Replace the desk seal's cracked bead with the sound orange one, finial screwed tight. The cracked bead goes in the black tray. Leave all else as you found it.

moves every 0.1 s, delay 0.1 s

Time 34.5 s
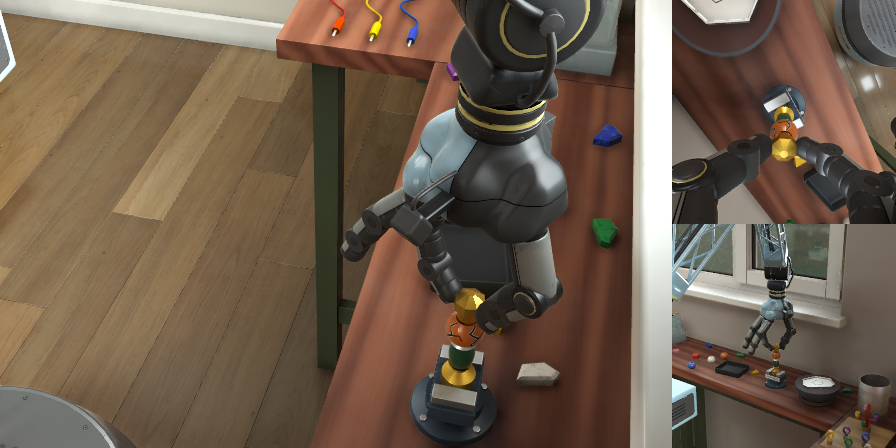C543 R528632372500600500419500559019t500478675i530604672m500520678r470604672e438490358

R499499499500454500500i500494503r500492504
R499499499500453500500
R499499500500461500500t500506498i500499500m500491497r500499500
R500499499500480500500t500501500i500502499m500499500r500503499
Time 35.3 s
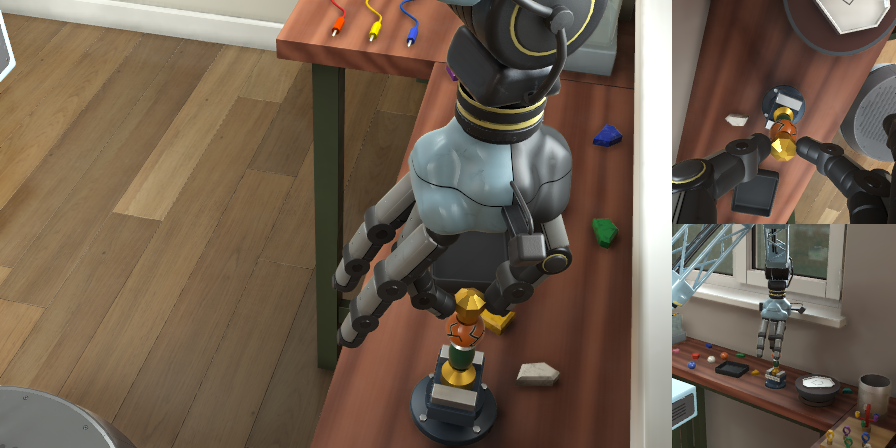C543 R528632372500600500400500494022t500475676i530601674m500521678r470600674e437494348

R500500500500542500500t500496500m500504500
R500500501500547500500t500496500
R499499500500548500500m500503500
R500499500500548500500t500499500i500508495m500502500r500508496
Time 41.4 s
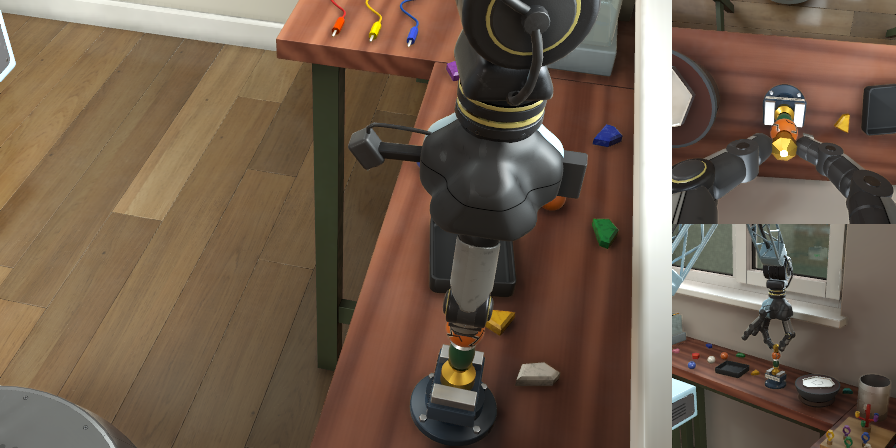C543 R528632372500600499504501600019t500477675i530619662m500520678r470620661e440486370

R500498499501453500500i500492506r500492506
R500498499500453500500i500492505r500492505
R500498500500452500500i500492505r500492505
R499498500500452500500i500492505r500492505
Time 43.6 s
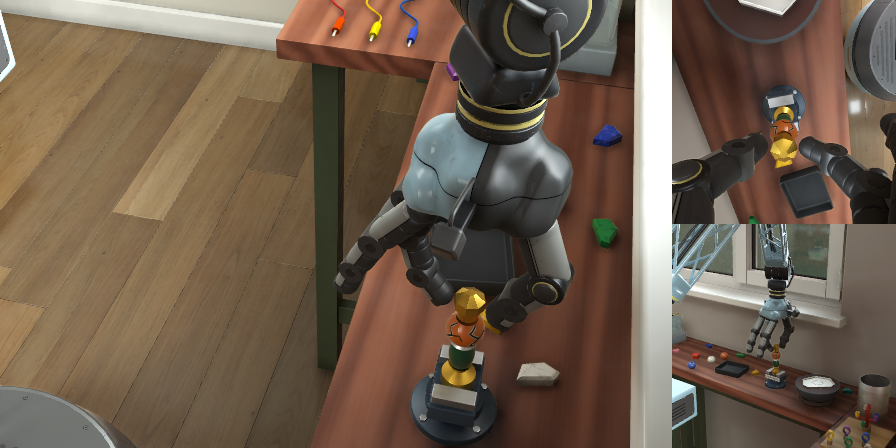C543 R528632372500600500417500555032t500471676i530602673m500526678r470601673e438491356

R500499500500547500500i500517488m500499500r500515489
R500500500500547500500i500512491m500498500r500513490
R500500500500548500500i500508493r500510492
R500500501500549500500
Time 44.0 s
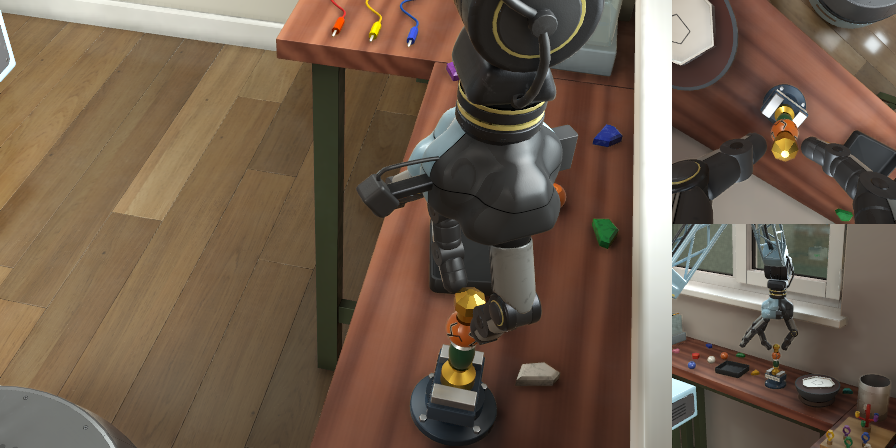C543 R528632372500600500474500597033t500471676i530621660m500527678r470620661e439487365

R500499501500549500500r500503497
R500499500500549500500
R499500500500548501500t500501500i500501499r500502499
R499500500500535501500t500504500m500496500
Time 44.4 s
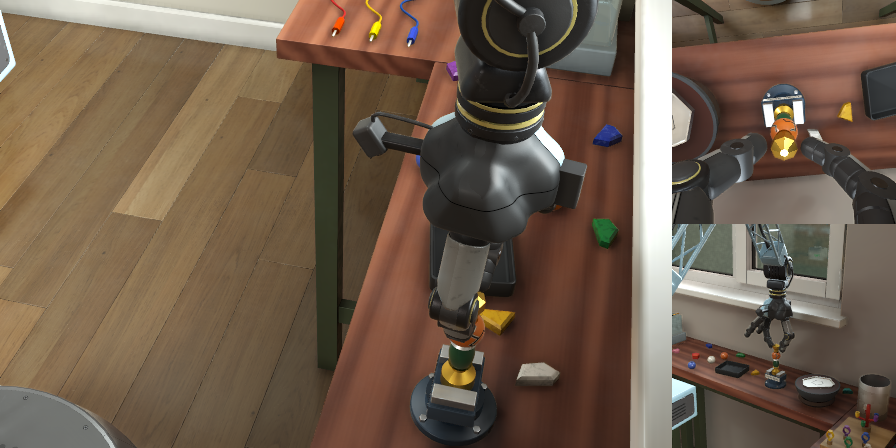C543 R528631372500600500555500583032t500471676i530624657m500527678r470625657e442485377

R500500500499516500500t500505500m500495500
Rt500505500m500495500r500499501
Rt500505500m500495500
R500500500500487500500t500502499i500500501m500497499
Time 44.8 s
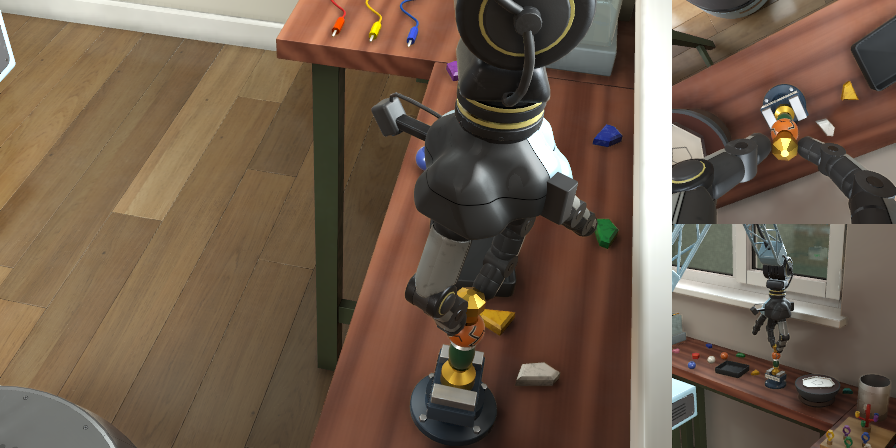C543 R528632372500600500567500575023t500476676i530625657m500522678r470625657e442484379

R500499500500468500500t500505498i500496503m500492497r500497502
R500499499500455500500t500508497i500493506m500487495r500493506
R500499499500452500500t500510496i500493506m500485494r500493506
R500499500500453500500i500492506m500484494r500492506
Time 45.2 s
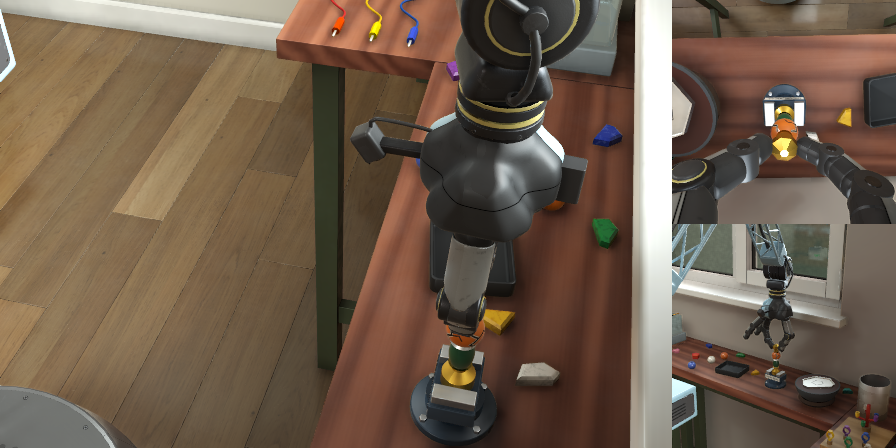C543 R528632372500600500514500599020t500478675i530619661m500521678r470620661e440485372

R500498500500453500500t500510497i500492506r500492506
R499498500500453500500t500509497i500492506r500492506
R499498499500453500500i500492505r500492505
R499498499501453500500i500492505r500492505
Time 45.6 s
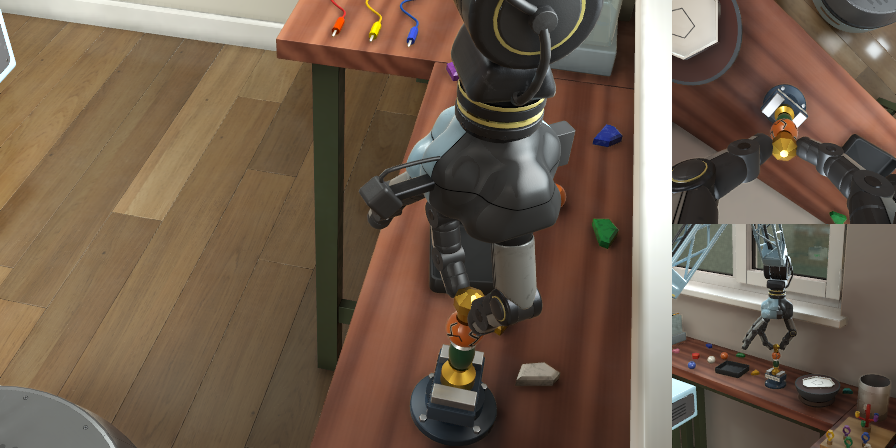C543 R528631372500600500445501583019t500478675i530610668m500520678r470611668e439488363

R500498499500453500500i500492505r500492505
R499497499500452500500i500492505r500492505
R499497500500452500500i500492504r500492504
R499497499500453500500
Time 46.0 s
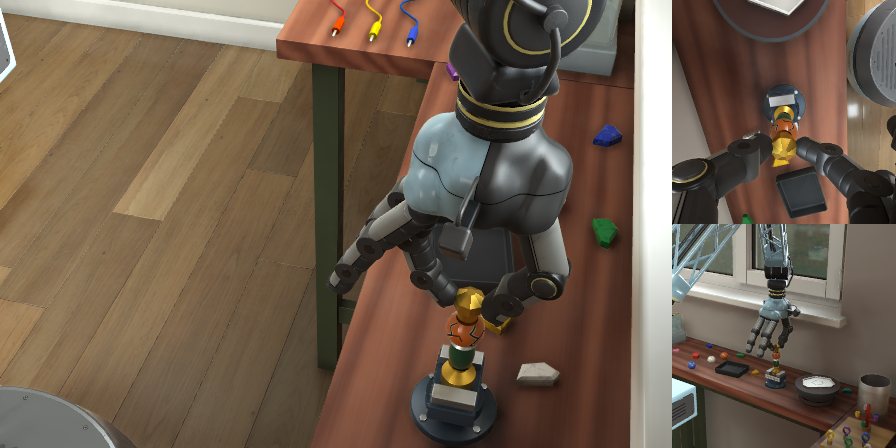C543 R528631372500600500406500534019t500478676i530602673m500520678r470602673e438491355

R499497499500462500500i500495502e496510479
R500497499500481500500t500510496i500496502r500496501
hold
hold
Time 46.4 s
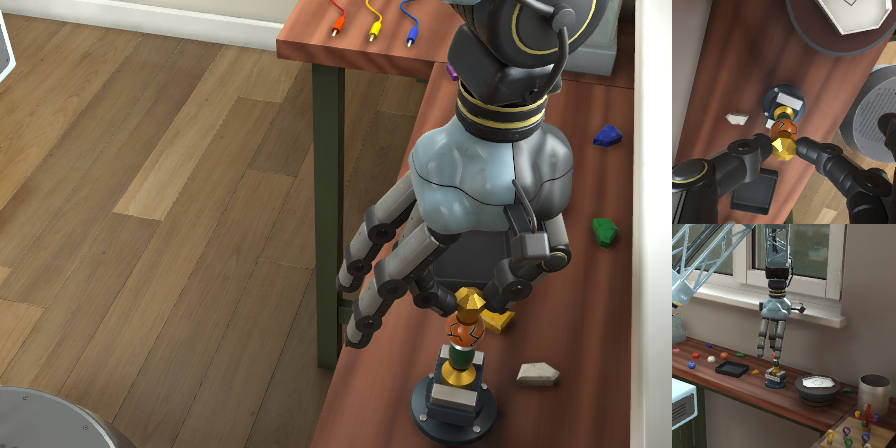C543 R528631372500600500401500490019t500477676i530596676m500520678r470596675e436495347

R499499499t500508497m500488496
R499500499500502500500t500503499i500501500m500495499r500501500
Rt500499500m500501500
R499500499500506500500
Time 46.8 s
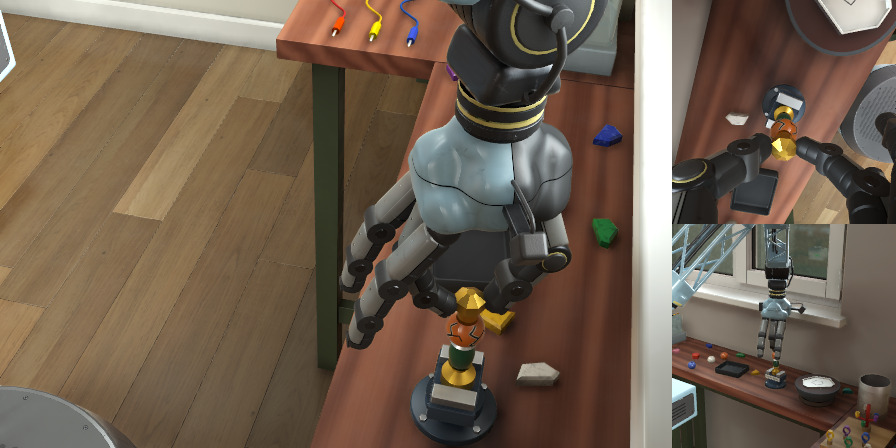C543 R528631372500600500400500491020t500477676i530595676m500520678r470595676e436495347

R499500499500522500500t500499500m500501500
R500500500500539500500t500499500m500501500
R500500501500547500500t500498500m500503500
R500500500500548500500t500496500m500504500
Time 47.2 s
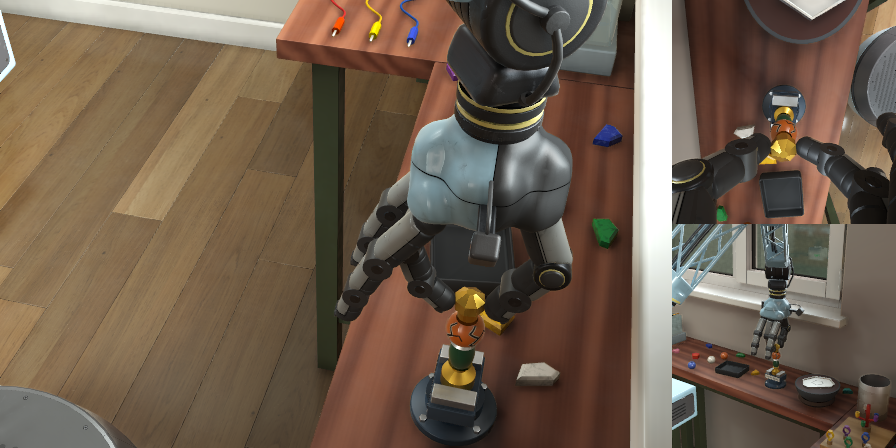C543 R528631372500600500405500531024t500475676i530596676m500522678r470596676e437492352

R500500500500548500500m500504500
R500499500500547500500i500507496r500507497
R499500501500547501500i500515491m500501500r500516491
R500500500500547500500i500517490r500519489
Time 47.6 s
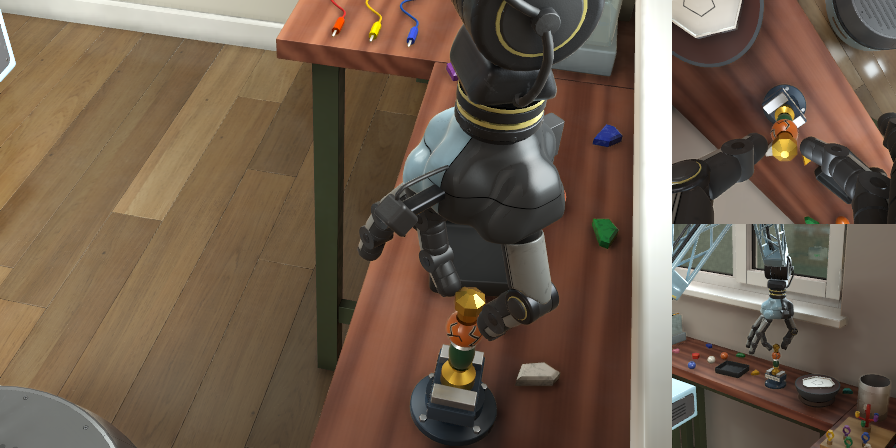C543 R528631372500600500458500591031t500472676i530601673m500526678r470602673e439488364

R500500500500547500500i500518488r500518488
R499499500500547500500i500514490r500514490
R500499500500547500500i500511491r500510492
R500500501500547500500i500507494
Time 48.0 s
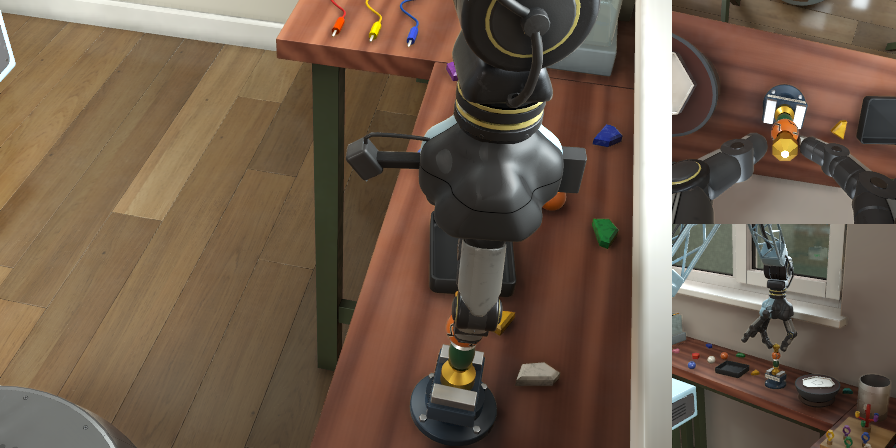C543 R528631372500600500520500598032t500471676i530619662m500526678r470620661e440486371

R500500500500546501500t500501500i500504496m500499500r500504497
R500500500500531501500t500505500m500495500
R500500500500512500500
Rt500505500m500495500
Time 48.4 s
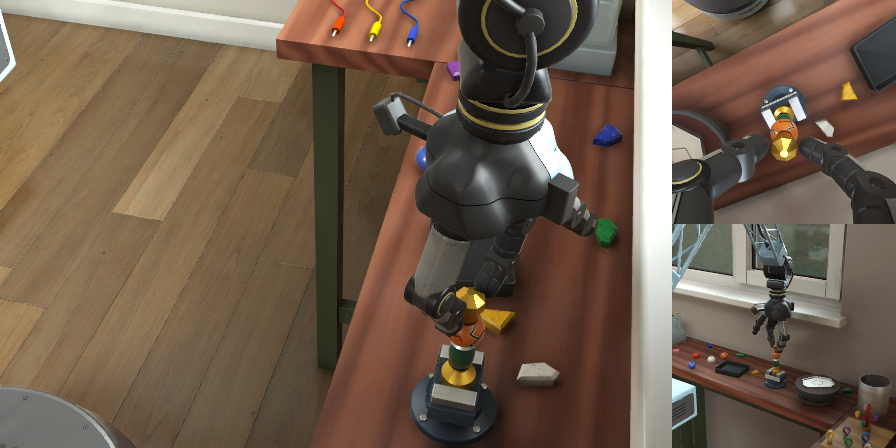C543 R528632372500600500568500573027t500473676i530624657m500524678r470624657e442484378

R500499500500498500500t500505500i500501500m500495500
R500499500500483500500t500502499i500500501m500495498r500501499
R500499500500464500500t500505498i500496504m500490496r500498502
R499499499500454500500t500509496i500493506m500485494r500494505
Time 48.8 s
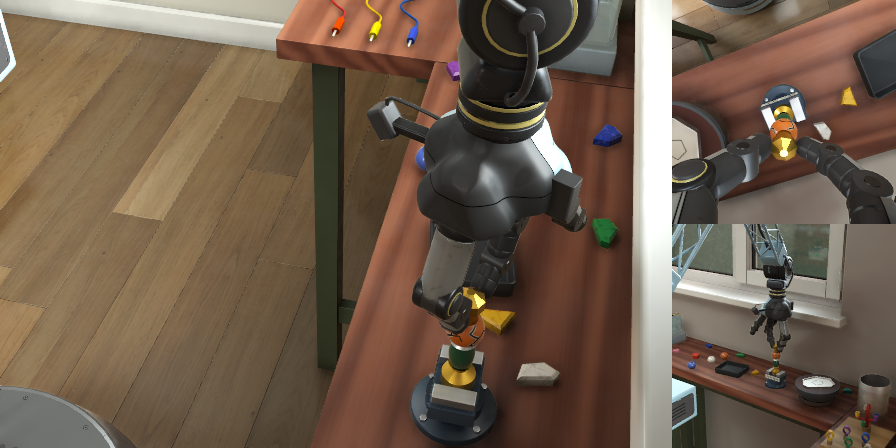C543 R528631372500600500554500584022t500477676i530625656m500521678r470623659e442485377

R500499499500452500500i500492507m500485494r500491507
R500499500500452500500t500510497i500492506m500484494r500491507
R499498500500452500500i500492506r500493505
R499498499500452500500i500492506r500497502
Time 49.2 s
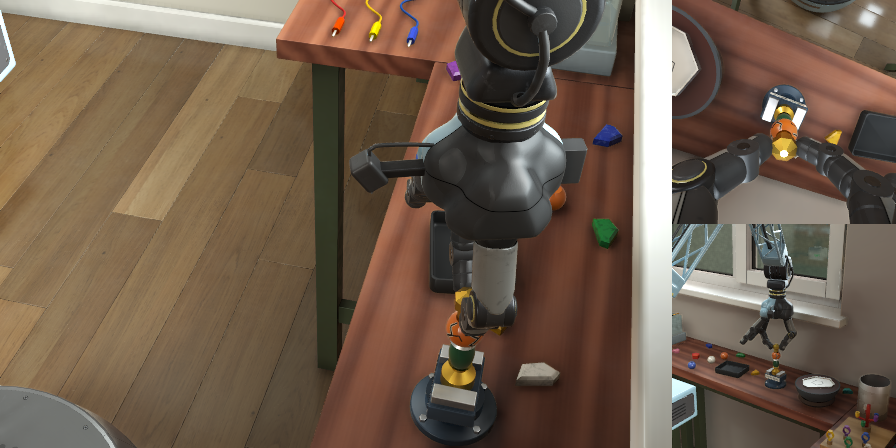C543 R528631372500600500484500599019t500478675i530616664m500520678r470611668e440486369

R500498499500452500500i500492505
R499498499500453500500i500492505r500501499
R499498500501453500500
R500498500501452500500i500493504m500484494
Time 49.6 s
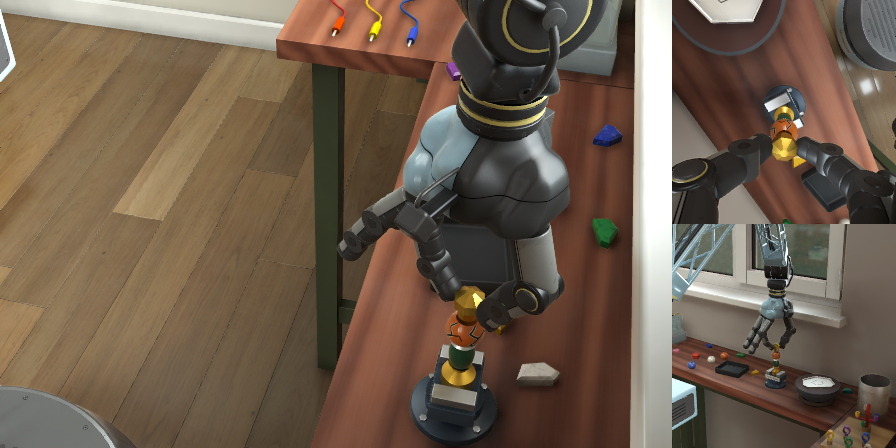C543 R528631372500600500422500563019t500478676i530606671m500520678r470605672e438489360

R500500499500452500500
R500500500500453500500
R500500501500466500500i500496502r500504497
R500499500500485500500
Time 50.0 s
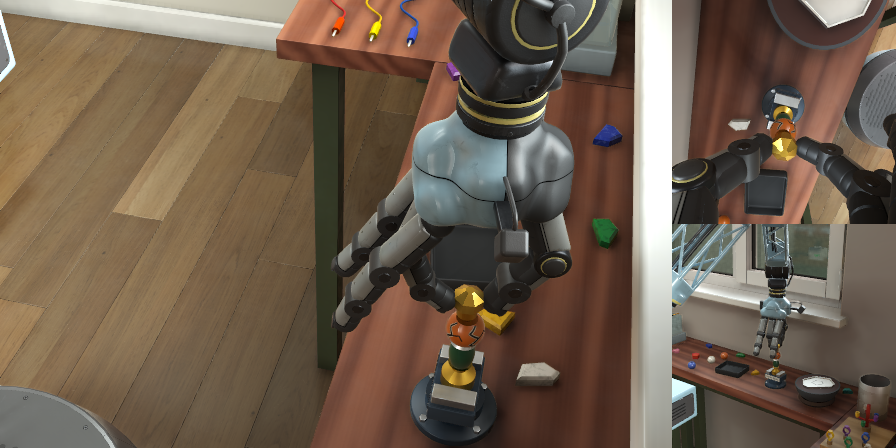C543 R528631372500600500400500497019t500478676i530601674m500520678r470603673e437493350

hold
R500500500i500498501
hold
hold
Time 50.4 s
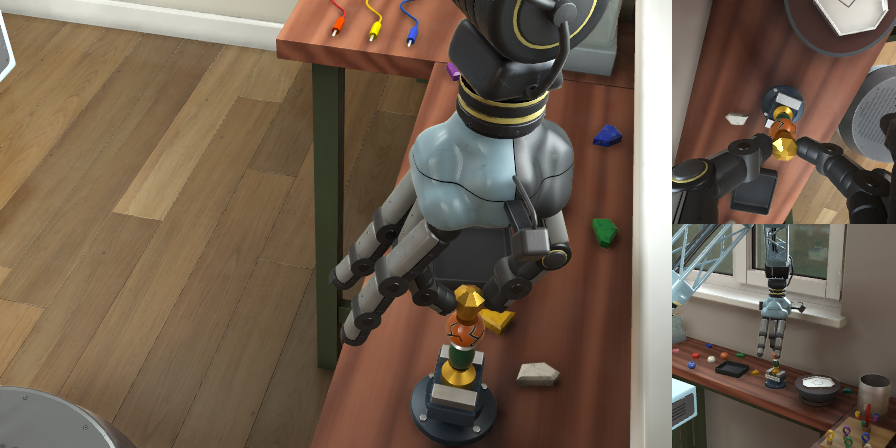C543 R528631372500600500400500491019t500478676i530598675m500520678r470601674e436494348

R499490501e493501492
R498481500e488500488
R494479497500502500500e486494494
R492483497501505500500
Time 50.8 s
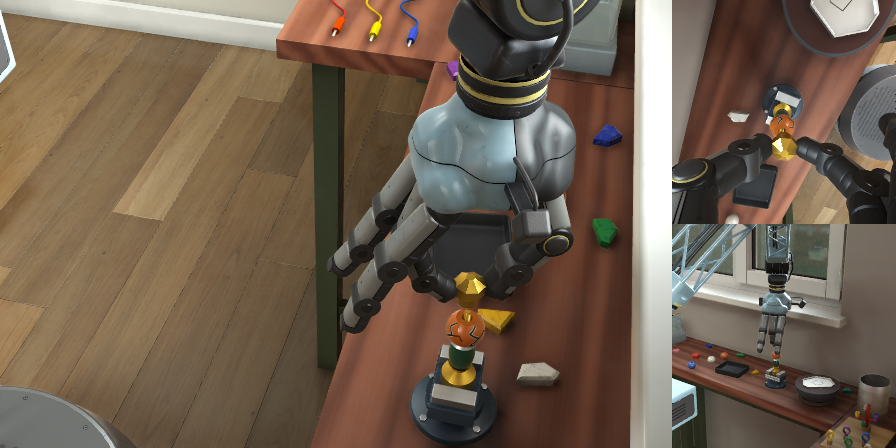C543 R527625372500600500400500491019t500478676i530597676m500520678r470601674e434494345

R491493498501513500500
R491502497500521500500
R489510497500525500500
R487514496500526500500
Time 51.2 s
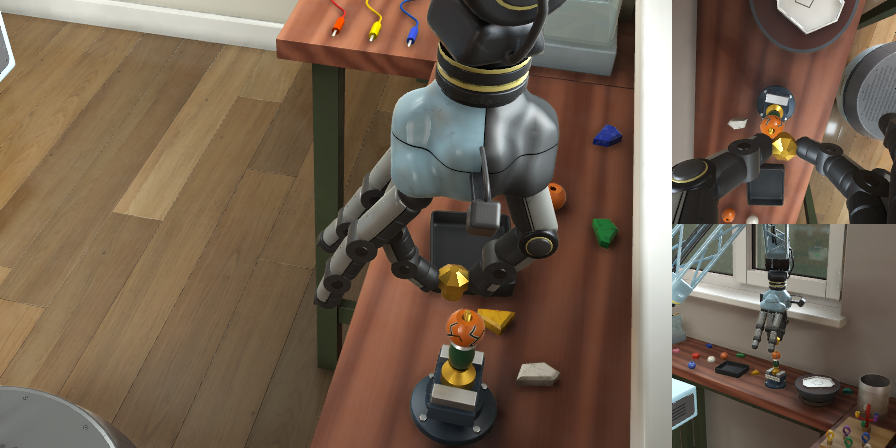C543 R523624371500600500401500515019t500478676i530597676m500520678r470601674e430490347

R485517495500527500500
R485520496500527501500
R486520496500526501500e505495515
R487519496500526500500
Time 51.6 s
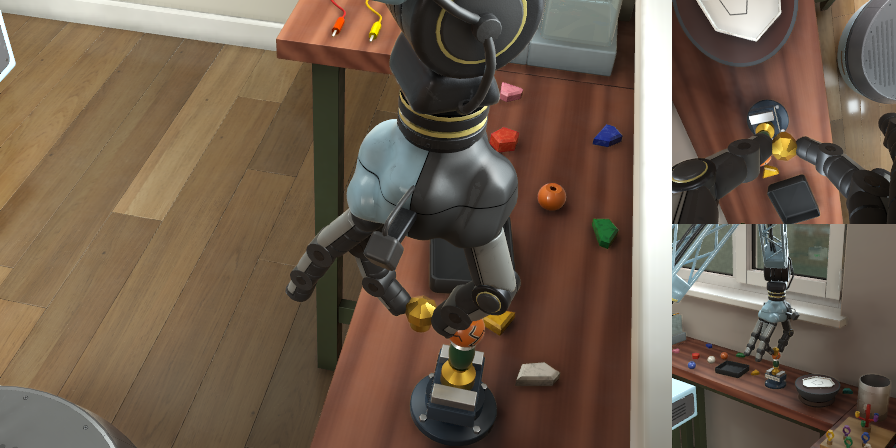C543 R516633369500600501418499557019t500478676i530597676m500520678r470601674e430487353

R489519497499527500500
R490522496499525500500
R490531496500517500500
R489540497500509500500
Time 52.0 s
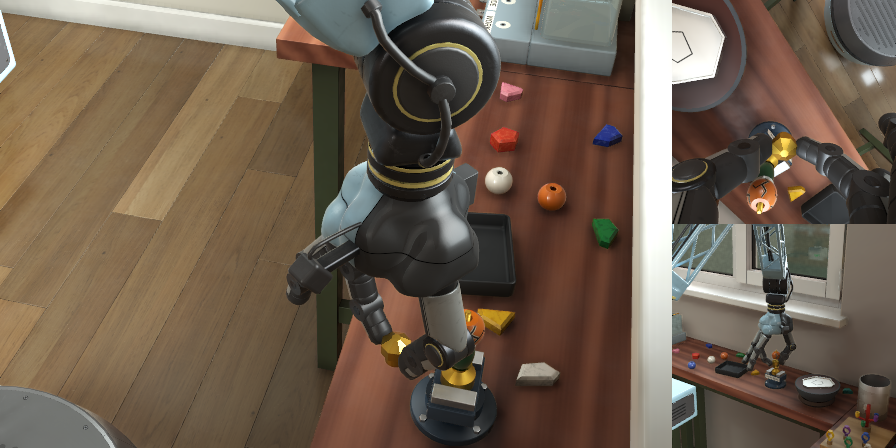C543 R512644367500600500443500582019t500478676i530597676m500520678r470601674e435488357

R492544497500504500500
R496541499
R498532500
R499521500
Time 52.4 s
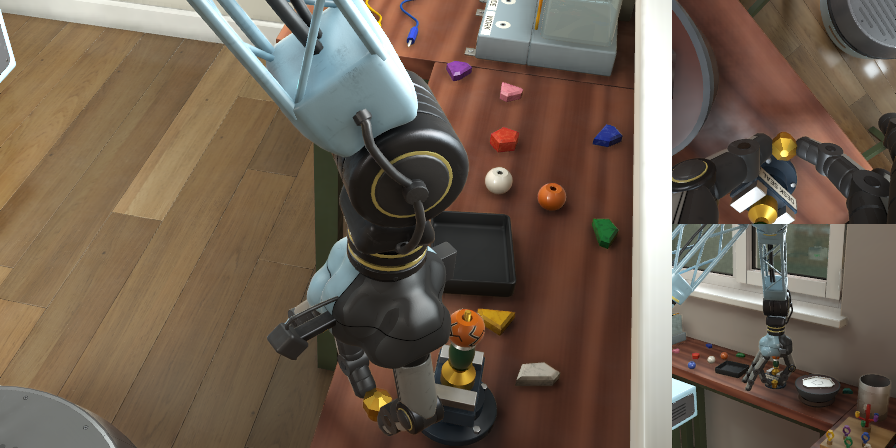C543 R509661366500600500446500584019t500478676i530597676m500520678r470601674e444496355

R500509500
hold
hold
hold
hold
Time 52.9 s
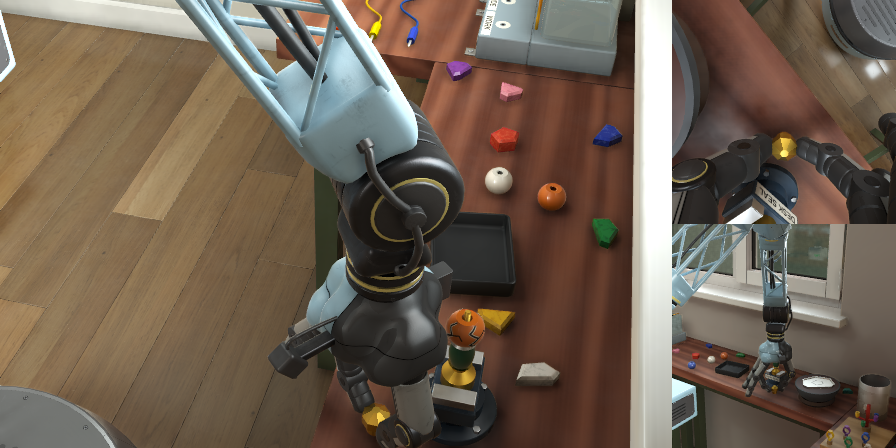C543 R509664366500600500446500584019t500478676i530597676m500520678r470601674e446498355

R500501500
R500503500
R500504500
R500504500
R500504500
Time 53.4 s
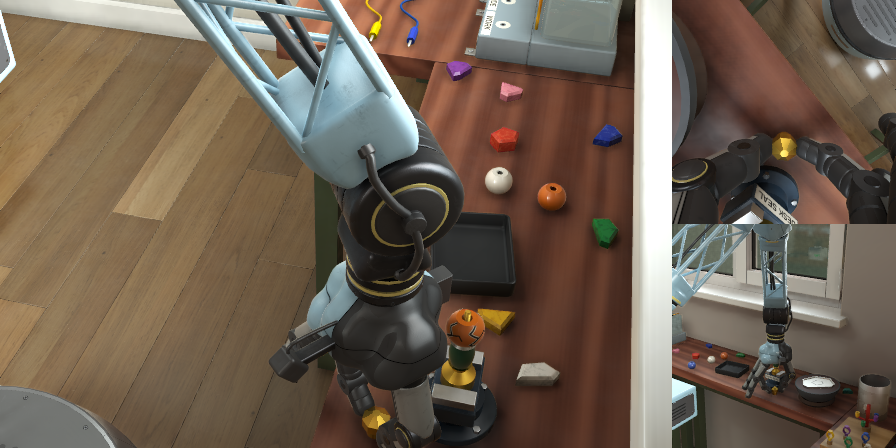C543 R509665366500600500446500584019t500478676i530597676m500520678r470601674e447499355

R500499500
hold
hold
hold
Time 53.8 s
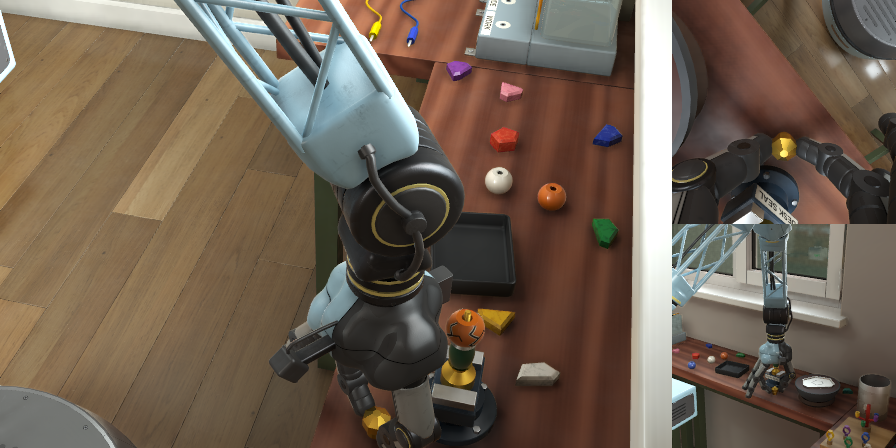C543 R509665366500600500446500584019t500478676i530597676m500520678r470601674e447498355

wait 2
Rt500506498m500491497r500504498
Rt500501500m500498500r500501500
Rt500499500m500501500
hold
Rt500499500
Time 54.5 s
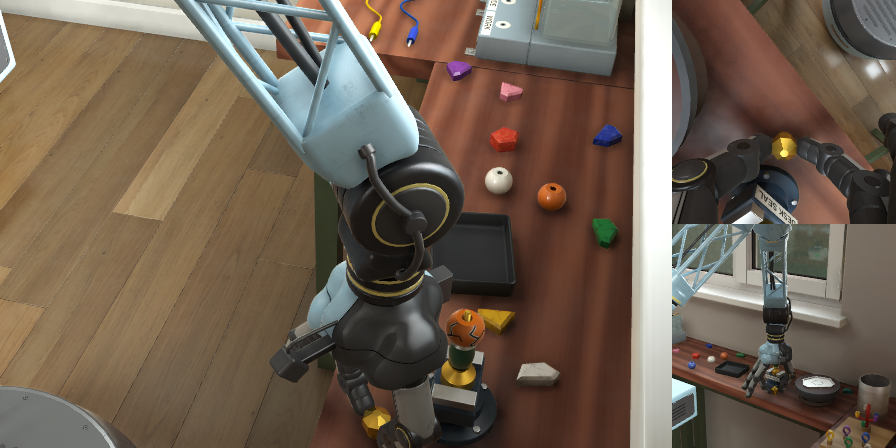C543 R509665366500600500446500584021t500477676i530597676m500521678r470602674e447498355

Rt500499500m500501500
Rt500495500i500505497m500504500r500506497
Rt500492500i500515491m500508500r500513491
Ri500520488m500507500r500517488
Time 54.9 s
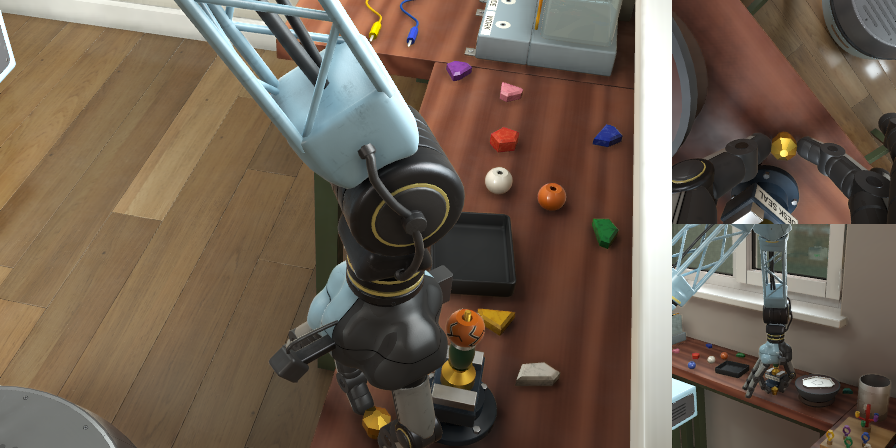C543 R509665366500600500446500584024t500475676i530598675m500523678r470601675e447498355

Rt500496500m500504500r500512492
Ri500513490r500513490
Ri500508493r500509492
Ri500507494r500507494
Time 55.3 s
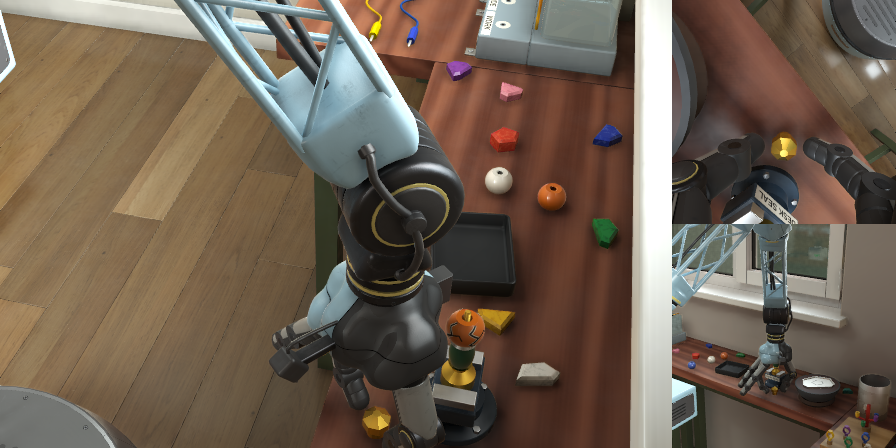C543 R509665366500600500446500584037t500469676i530619662m500529678r470619662e447498355

hold
Rr500502498
hold
R499496500
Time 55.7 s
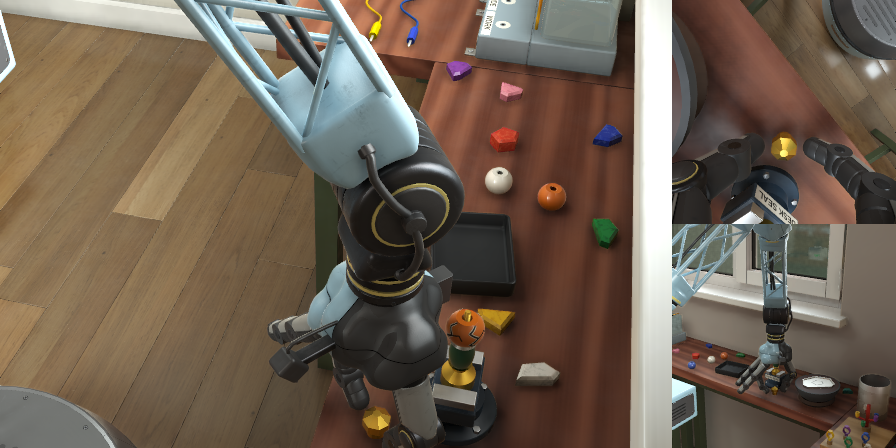C543 R509665366500600500446500584037t500469676i530625657m500529678r470624658e447498355

R499487500
R500478500
R501473500
R503471501501502498500t500497500m500502500
